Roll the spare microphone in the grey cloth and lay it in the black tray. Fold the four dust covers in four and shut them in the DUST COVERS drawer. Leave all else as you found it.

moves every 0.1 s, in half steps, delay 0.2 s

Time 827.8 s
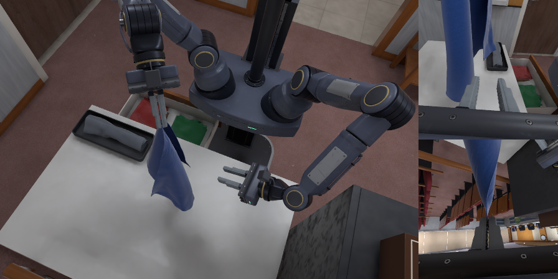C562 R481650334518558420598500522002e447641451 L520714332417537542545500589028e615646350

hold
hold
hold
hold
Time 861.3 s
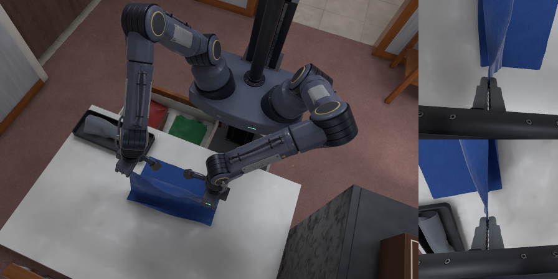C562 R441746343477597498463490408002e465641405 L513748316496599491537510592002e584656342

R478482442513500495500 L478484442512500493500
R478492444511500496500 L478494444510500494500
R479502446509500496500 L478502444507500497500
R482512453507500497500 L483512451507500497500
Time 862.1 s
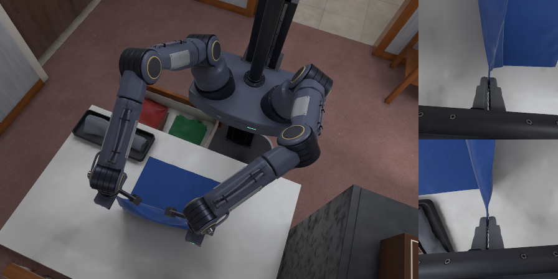C562 R433747324483598511462504407002e463659388 L505749296501600504537496593002e569674337

R522516551481498507500 L520514552481500507500
R524506555481500507500 L524504557481500507500
R525506559481500507500 L526506563484500508500
R525514559483500507500 L526514561484500508500
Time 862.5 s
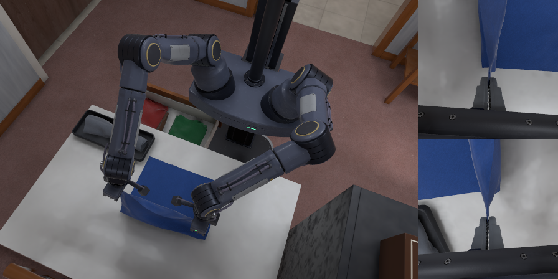C562 R437752333477597500463491408002e463649396 L509753306497600491537509592002e578665338

R525526559483500507500 L526526561481500507500
R524536557481500507500 L523534560481500507500
R523540553481500507500 L522538556483500506500e490476519
R522540552485500506500 L522540552485500506500
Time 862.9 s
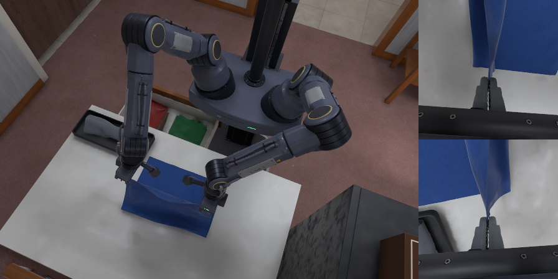C562 R442757345473595487464478410002e467641403 L514758318492597479536523591002e581655343

R520538546487500505500 L520536546487500505500
R518534540489500504500 L515530539487500505500
R519534538489500504500 L514530537489500504500
R520534540489502504500e671554399 L516532537489500504500
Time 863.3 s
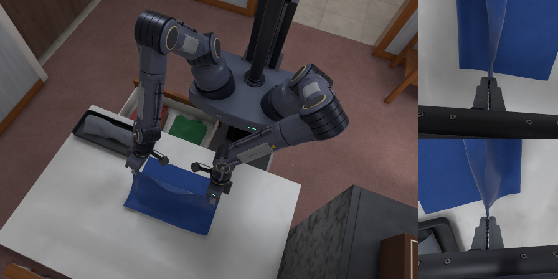C562 R445765354469593478465467412002e479640397 L517765327488594469535533588002e577652347

R516528537488502507500 L518532536487500505500
R512528536486500508500 L517532538487500505500
R513532538486500508500 L517534543487500505500
R516534541485500506500 L517534543487500505500
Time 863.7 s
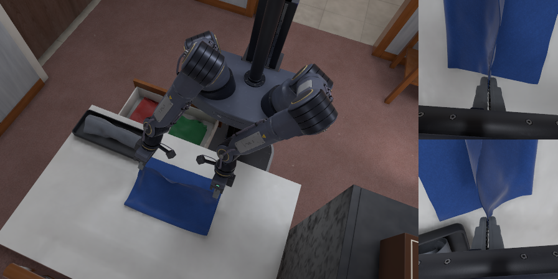C562 R449772362466589471466459415002e511654378 L521772335485591461534541584002e570652350

R517536545485500506500 L517536545485500506500
R520538550487500505500 L518536551488500507500
R521540554491500504500 L519536555490500506500
R515526539494500502500 L515524539
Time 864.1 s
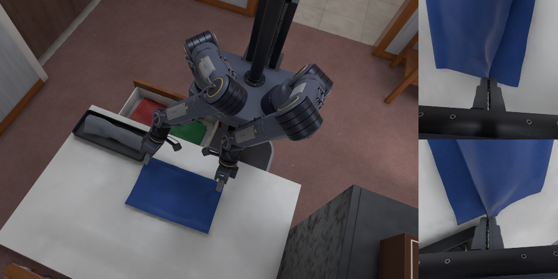C562 R452779370462584462467450420002e523673370 L524780344481586453533550580002e563660347

R507512519 L507510519496500501500
hold
hold
R501498502
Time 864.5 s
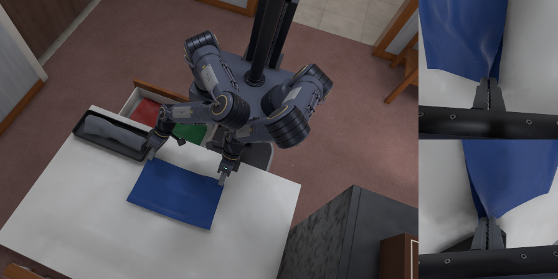C562 R454783375461583460468447421002e525681368 L526783349480585451532553579002e559665346

R501498502498500501516 L500498500500500500516
hold
hold
hold
hold
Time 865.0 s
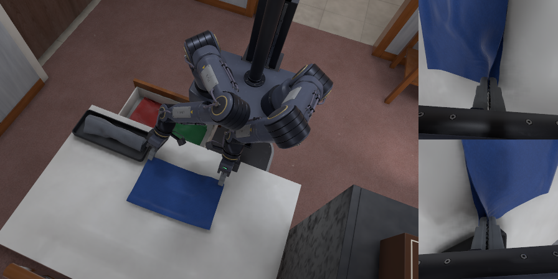C562 R454783375461583460468447422002e525682368 L526783348480585451532553579005e559665346

hold
hold
R502496506504500499500 L505496507502500499500
R504492511507500497500 L509494512506498498500
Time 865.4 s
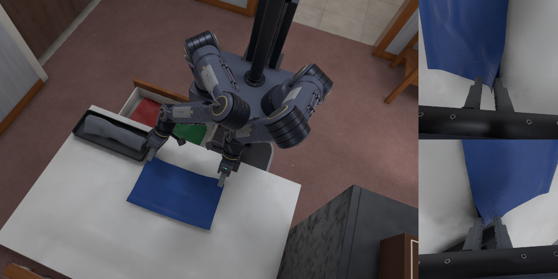C562 R454783375461583459468447422018e525682368 L526783348480585451532553579018e559665346

R508490514509500496500 L511492513509500496500
R508490516509500496503 L511490513509500496503
R510488515511500496500 L514488514511500496500
R511484517513500495504e493456516 L517484515515500494504
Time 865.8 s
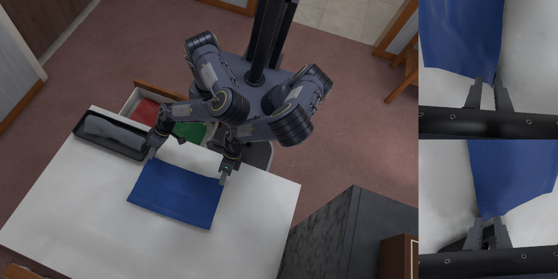C562 R455782378463586464467452419018e524677369 L528782350482588455533548581018e562662347

R511482517515500494500e490450519 L517482515516500492500
R511480517517500494506e483442524 L517480515515498494507
R513474499515494490500e462418534 L512476508516490496500
R515468479513490484505e434394551 L506472498515480501506
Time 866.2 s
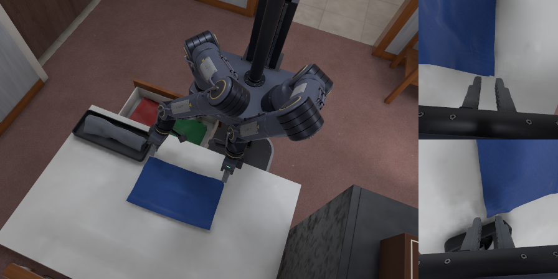C562 R457778381467591473465462414028e523666373 L531778353486592465534538586027e566656349

R515466466513488484500e415392563 L499470492513476501500
R514470469513488484500e394400571 L499474492511476502500
R513474473510488487506e361412584 L500478494511480502505
R507474469503488490500e401442566 L500480494510482503500
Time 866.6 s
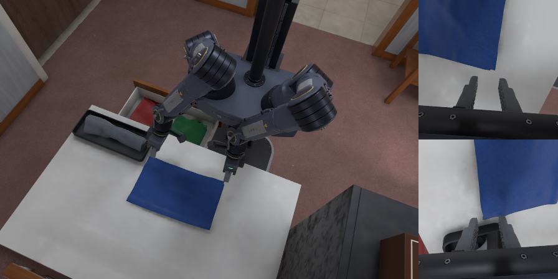C562 R461772375479596480469474409033e507646384 L531773352490595472520530593033e572649351

R504476473502492493500e484480525 L499482496507486502500
R509482486508494493500e540502493 L501486497507488502500
R509484490510494492500e557510482 L502486495507488502500
R509480486510492492505e561514481 L500484494507486502506
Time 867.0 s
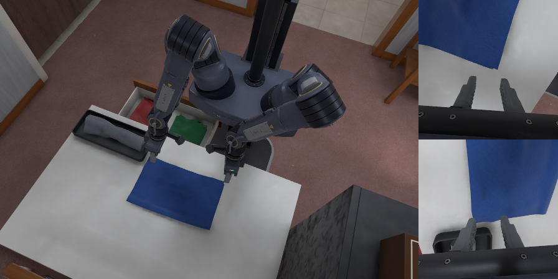C562 R462768370486597482473479406039e498638392 L531769351492597477510524597038e577647351

R511472474510490487500e559516481 L500478494511480502500
R514468471512488487500e550516485 L500474494511476502500
R511480483507492491500e528512489 L500482496507484502500
R505492496e509506495
